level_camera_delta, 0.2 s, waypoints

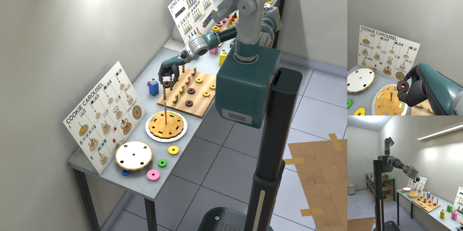R -57 1279 1442, -18 91 -38, -90 0 44, 19, tips 16 24 124, 15 71 125, 6 45 63, -10 43 56, -22 42 51. Base. Camera 1530, -2 72 70, 100 2 0

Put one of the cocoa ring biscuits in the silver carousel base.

R498520502500500501484t501507499i501492499m500500500r500501499l500500500 B500500500
